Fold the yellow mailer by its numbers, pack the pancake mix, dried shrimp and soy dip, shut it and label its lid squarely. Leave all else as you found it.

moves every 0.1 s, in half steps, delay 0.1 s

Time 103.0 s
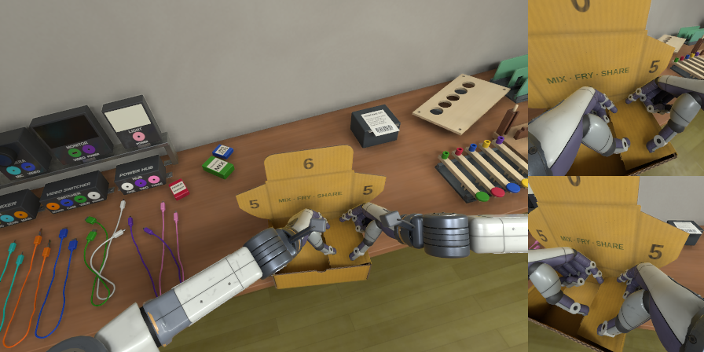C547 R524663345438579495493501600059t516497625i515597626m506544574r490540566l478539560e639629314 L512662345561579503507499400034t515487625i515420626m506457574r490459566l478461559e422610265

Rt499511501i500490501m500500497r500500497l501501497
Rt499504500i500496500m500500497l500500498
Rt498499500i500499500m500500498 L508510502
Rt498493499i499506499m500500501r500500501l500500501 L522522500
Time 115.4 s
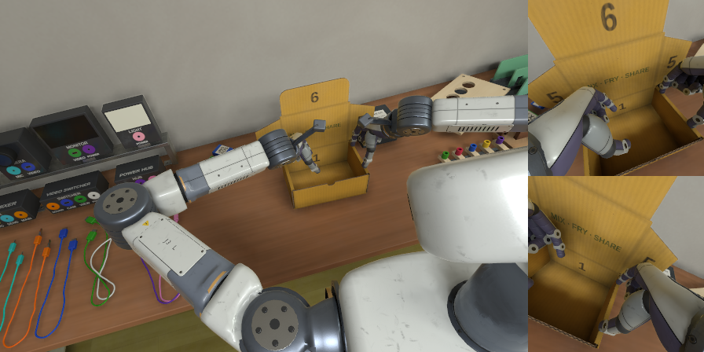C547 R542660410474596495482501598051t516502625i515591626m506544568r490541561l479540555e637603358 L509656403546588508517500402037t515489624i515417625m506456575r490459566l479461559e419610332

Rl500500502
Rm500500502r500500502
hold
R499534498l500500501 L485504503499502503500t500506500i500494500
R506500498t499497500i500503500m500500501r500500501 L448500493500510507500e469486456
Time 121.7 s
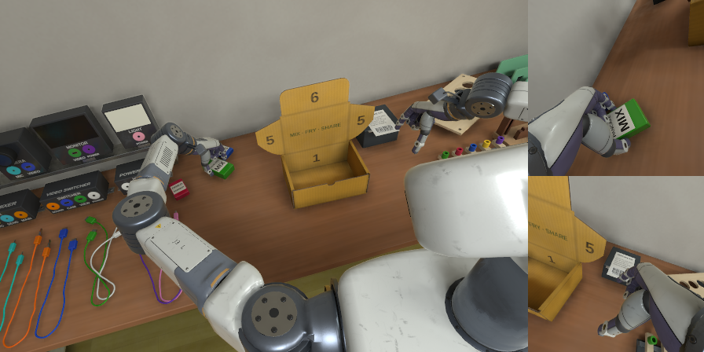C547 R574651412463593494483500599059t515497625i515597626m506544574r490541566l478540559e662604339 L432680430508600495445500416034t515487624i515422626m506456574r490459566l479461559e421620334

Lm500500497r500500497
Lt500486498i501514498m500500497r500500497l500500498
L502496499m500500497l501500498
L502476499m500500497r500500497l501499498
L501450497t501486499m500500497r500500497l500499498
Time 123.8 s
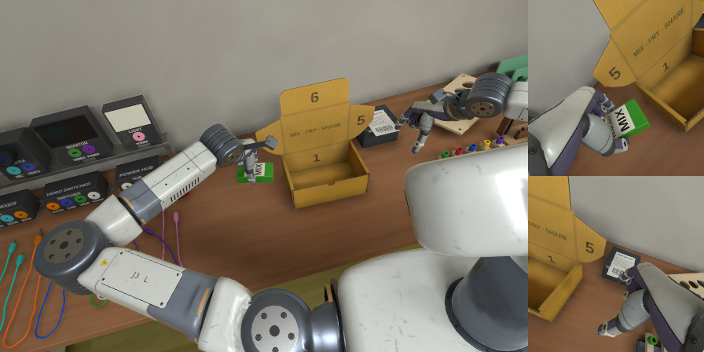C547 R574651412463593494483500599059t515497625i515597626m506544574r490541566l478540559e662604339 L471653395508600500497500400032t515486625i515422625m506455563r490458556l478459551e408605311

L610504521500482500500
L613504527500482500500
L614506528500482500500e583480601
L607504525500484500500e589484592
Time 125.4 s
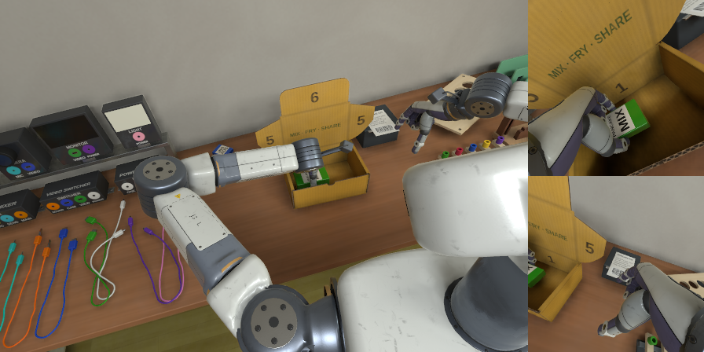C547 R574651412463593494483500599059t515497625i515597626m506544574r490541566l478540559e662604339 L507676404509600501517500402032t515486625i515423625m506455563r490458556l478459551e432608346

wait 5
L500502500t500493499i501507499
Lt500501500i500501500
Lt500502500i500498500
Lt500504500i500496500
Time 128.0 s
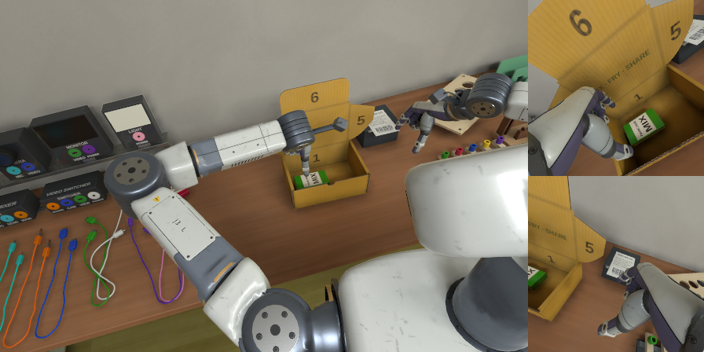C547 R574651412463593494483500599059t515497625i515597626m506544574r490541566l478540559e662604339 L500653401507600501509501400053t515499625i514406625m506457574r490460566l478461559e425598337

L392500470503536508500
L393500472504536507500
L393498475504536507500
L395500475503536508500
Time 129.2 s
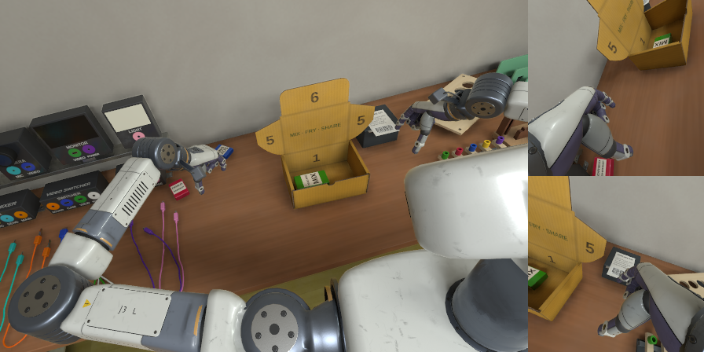C547 R574651412463593494483500599059t515497625i515597626m506544574r490541566l478540559e662604339 L436655393495600507440503420053t515499625i514406625m506457574r490460566l478461559e402610293

L403526545504530507500e511490550
L403524545505530508500e514494558
L402526547504530509500e521500572
L410534545503528508500e526508581
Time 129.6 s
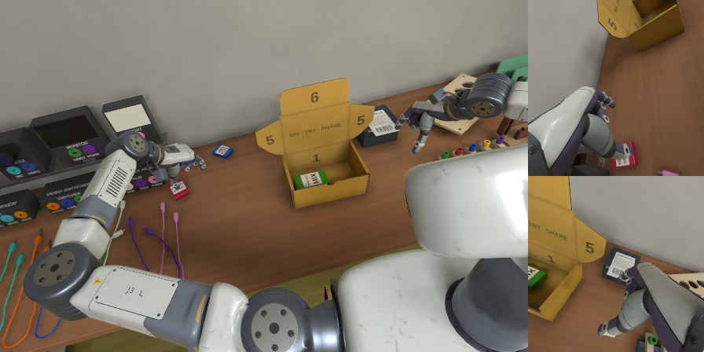C547 R574651412463593494483500599059t515497625i515597626m506544574r490541566l478540559e662604339 L415660403493599512423502436053t515499625i514406625m506457574r490460566l478461559e406609306

L423546539502524506500e532514582
L445544526503516505500e526516562
L472524511502508503500
hold
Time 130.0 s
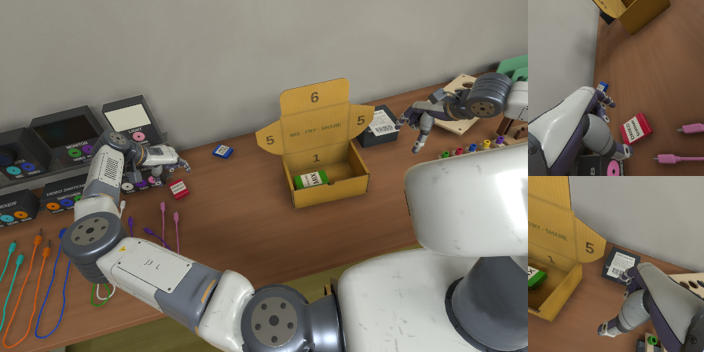C547 R574651412463593494483500599059t515497625i515597626m506544574r490541566l478540559e662604339 L402668410492599514415500447053t515499625i514406625m506457574r490460566l478461559e410611318

hold
hold
L502526499t500495500i500505500
L504548499501498502500t501499500i501502500
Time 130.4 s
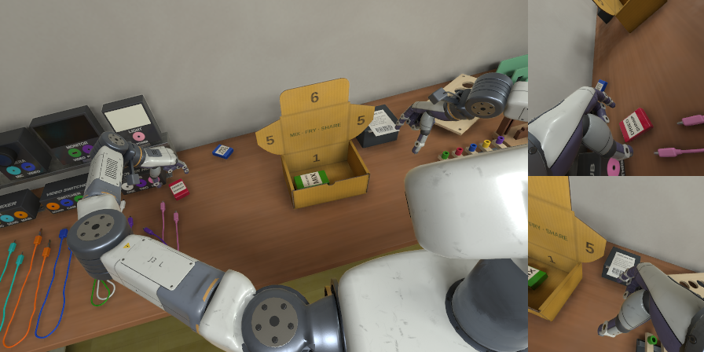C547 R574651412463593494483500599059t515497625i515597626m506544574r490541566l478540559e662604339 L401669410491599515415500448053t515499625i514407625m506457574r490460566l478461559e411612319

L503552498t501494500i501506500m500500499r500500499l501500499
L500538500t500496500m500500501r500499500l501500500
L499532498i500505500m500500501r500500501
L500530500t500496500i500503500r500500501
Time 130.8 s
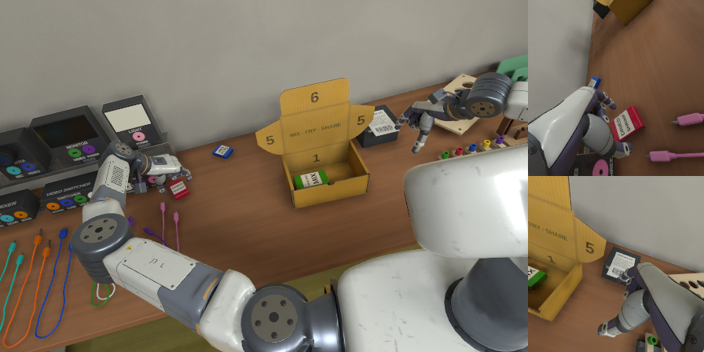C547 R574651412463593494483500599059t515497625i515597626m506544574r490541566l478540559e662604339 L401677410490598515415500447044t515494625i515413625m506457574r490460565l479461559e410615318

L500520500i500504500m500500499r500500499
Lt500498500i500501500m500499500r500500499
L500500500t500497500i500504500m500500499
Lt500492500i500509500m500500497r500500498l500500498
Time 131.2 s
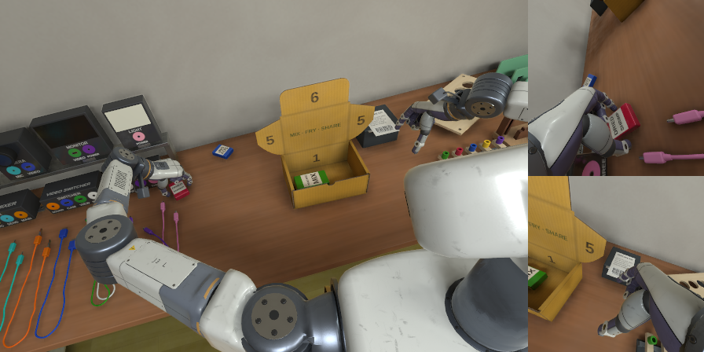C547 R574651412463593494483500599059t515497625i515597626m506544574r490541566l478540559e662604339 L401681410490598515415500447039t515490625i515416625m506456574r490460566l479461559e411617319

Lt500501500i500499500m500500501r500500501l500500501
Lt500497500i500505500m500500501r500500501l500500501
Lt500497500i500505500
Lt500496500i500505500
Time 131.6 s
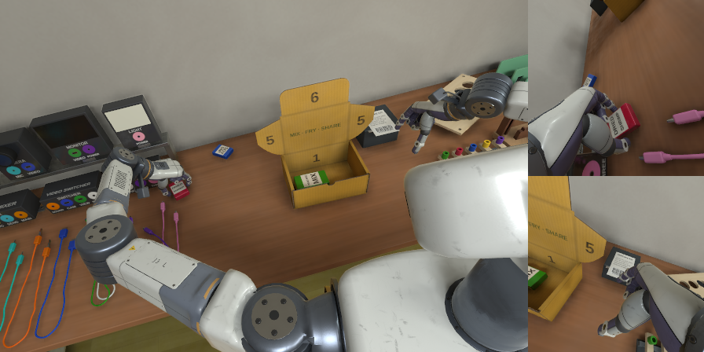C547 R574651412463593494483500599059t515497625i515597626m506544574r490541566l478540559e662604339 L401681410490598515415500447031t515486625i515423626m506456574r490460566l479461560e411617319

Lt500496500i500505500
Lt500500499i500502500
Lt500495499i500506499m500500499r500500499l500500499
Lt500490499i501511498m500500497r500500497l500500497
Lt501487498i502513497m500500497
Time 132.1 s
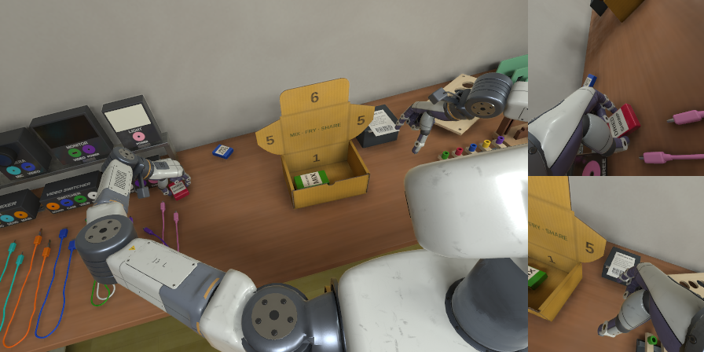C547 R574651412463593494483500599059t515497625i515597626m506544574r490541566l478540559e662604339 L401681410490598515415500447029t515484624i515425626m506457574r490460566l479461559e411617319

Lm500500497r500500497l501500497
Lt501486498i502513498m500500497r500500497
L500488500i501513498m500500497r500500497l501499498
L500464500m500500497r500500497l500500498
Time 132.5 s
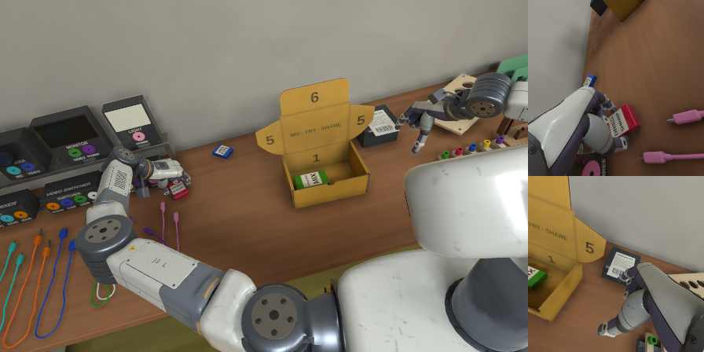C547 R574651412463593494483500599059t515497625i515597626m506544574r490541566l478540559e662604339 L401681410490598515415500447027t515483624i516426625m506456570r490460562l479461556e411617319

L504436499500498500500
Re500500500 L512418497500496500500m500500497r500499497l500500498e489464479
L532422486500488500500
L561442477500476500500m500500497l500499498
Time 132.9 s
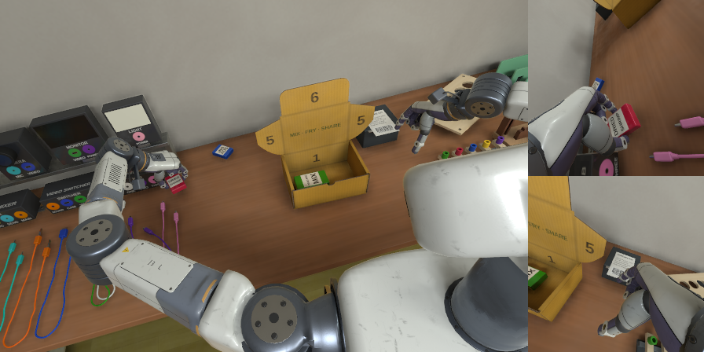C547 R574651412463593494483500599059t515497625i515597626m506544574r490541566l478540559e662604339 L403668409490598515416500446027t515483624i515426625m506456566r490460558l479460553e408611314

L584462467499466498500m500499498r499499499
L596472464499462498500
L599474464502462499500
L600474466502462499500r500499499l500499499
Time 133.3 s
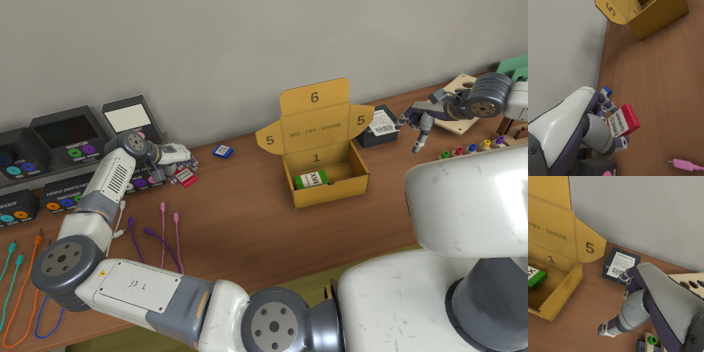C547 R574651412463593494483500599059t515497625i515597626m506544574r490541566l478540559e662604339 L416661404487598512428499430027t515483624i515426625m506456563r490459557l478459552e404609302

L598474467501462497500
L601476465499460498500
L604476465499460498500
L604478465499458498500e505482516
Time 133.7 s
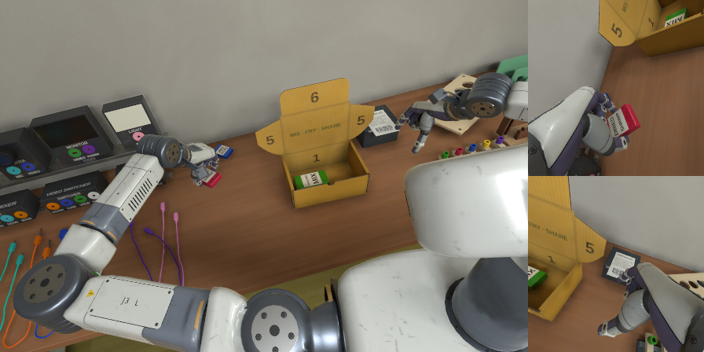C547 R574651412463593494483500599059t515497625i515597626m506544574r490541566l478540559e662604339 L436656397485598509449500414027t515483624i515426625m506455563r490458556l478458551e403609295

L604486480499460498500
L607494499500466500500
L611504516500470500500
L613506527499470498500
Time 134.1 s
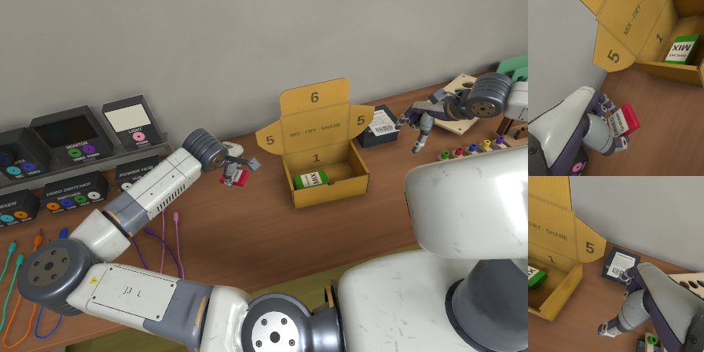C547 R574651412463593494483500599059t515497625i515597626m506544574r490541566l478540559e662604339 L457653392483598505473500404027t515483624i515426625m506455563r490458556l478458551e405605303

L616506527499470498500
L613506527500470500500e573466619
L613506527500472500500e584466614
L614506528500472500500
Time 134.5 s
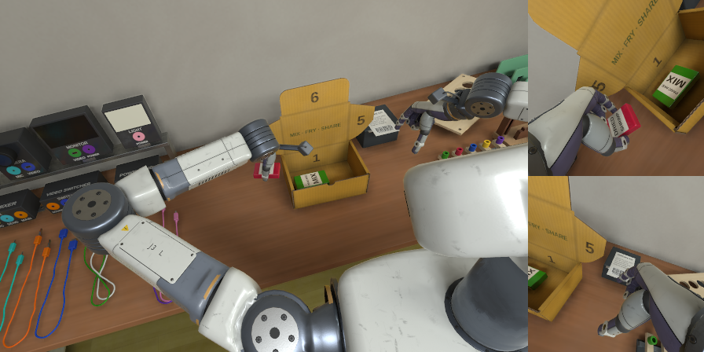C547 R574651412463593494483500599059t515497625i515597626m506544574r490541566l478540559e662604339 L479654397482598501493500400027t515483624i515426625m506455563r490458556l478458551e416599326

L614508528500472500500
L615508530500472500500
L592506524500478500500
L550502510500488500500
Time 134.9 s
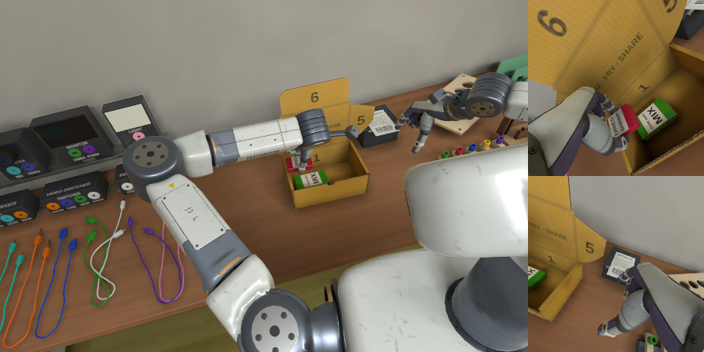C547 R574651412463593494483500599059t515497625i515597626m506544574r490541566l478540559e662604339 L502656403482598498513500401027t515483624i515426625m506455563r490458556l478458551e437595347

hold
L497498499502500499500
hold
hold
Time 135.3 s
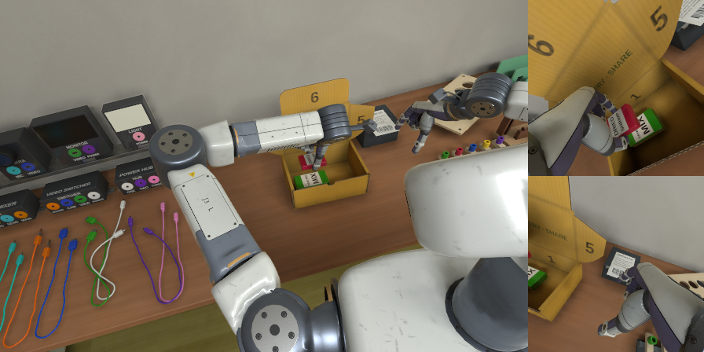C547 R574651412463593494483500599059t515497625i515597626m506544574r490541566l478540559e662604339 L508656404483598497518500402027t515483624i515426625m506455563r490458556l478458551e444595352

hold
hold
L497534499e502510503
L496566501e502524506
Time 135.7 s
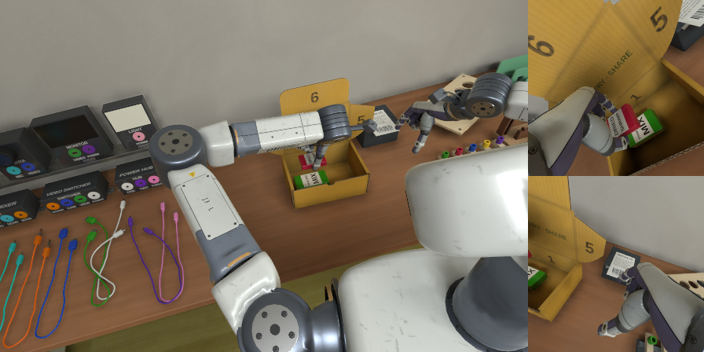C547 R574651412463593494483500599059t515497625i515597626m506544574r490541566l478540559e662604339 L509656404483598497518500402027t515483624i515426625m506455563r490458556l478458551e444595352

L497578499
L498568501
L498552501
L500538500
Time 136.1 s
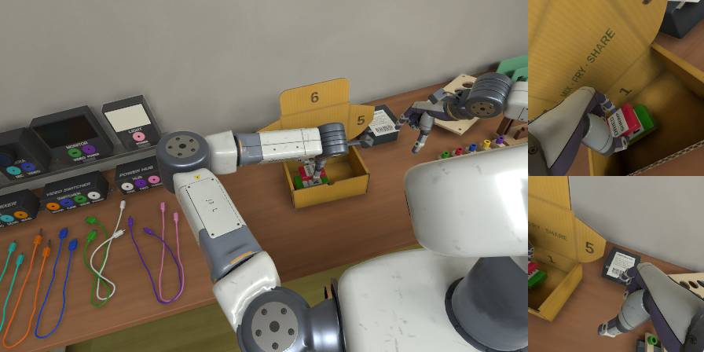C547 R574651412463593494483500599059t515497625i515597626m506544574r490541566l478540559e662604339 L508669404482598497518500402027t515483624i515426625m506455563r490458556l478458551e444601353

L500522500
hold
hold
Lt501490499i501510499r500499500
